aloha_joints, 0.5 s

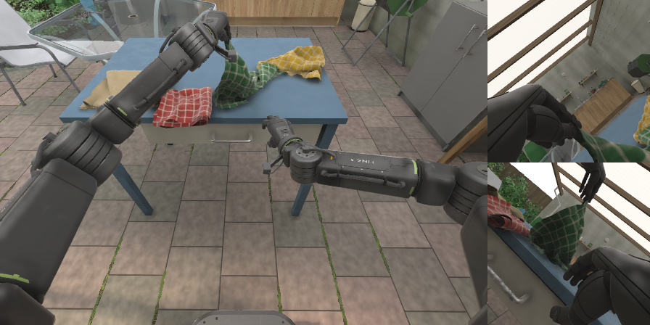R joints 70 41 -94 108 -13 -51 94, 608 -73 813, 61 18 -77, 74 22 64, 38, tips 12 14 104, 18 64 105, 3 65 105, -10 65 102, -24 67 92. L joints 75 16 -57 66 13 -36 48, 782 48 1020, 72 -18 -67, -65 16 -74, 0, tips 13 -38 105, 20 -41 105, 4 -39 106, -11 -38 102, -23 -39 92. Torso joints 588. Base. Head 0 50. Camera 132 -1 1254, 64 0 -77, 0 -100 0
[1.311, 0.285, -0.995, 1.159, 0.229, -0.630, 0.832, 0.00, 0.013, -0.038, 0.105, 0.020, -0.041, 0.105, 0.004, -0.039, 0.106, -0.011, -0.038, 0.102, -0.023, -0.039, 0.092, 1.215, 0.723, -1.644, 1.881, -0.219, -0.895, 1.646, 0.47, 0.012, 0.014, 0.104, 0.018, 0.064, 0.105, 0.003, 0.065, 0.105, -0.010, 0.065, 0.102, -0.024, 0.067, 0.092, 0.588, 0.000, 0.000, 0.000, 0.000, 0.871]

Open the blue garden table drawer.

[1.314, 0.286, -0.996, 1.160, 0.234, -0.632, 0.830, 0.00, 0.014, -0.054, 0.098, 0.017, -0.032, 0.102, 0.004, -0.034, 0.103, -0.011, -0.038, 0.102, -0.023, -0.039, 0.092, 1.100, 0.390, -1.640, 1.516, -0.397, -0.967, 1.758, 0.46, 0.013, 0.014, 0.104, 0.018, 0.064, 0.106, 0.003, 0.066, 0.105, -0.010, 0.065, 0.102, -0.023, 0.067, 0.092, 0.586, 0.000, 0.000, 0.000, -0.003, 0.871]
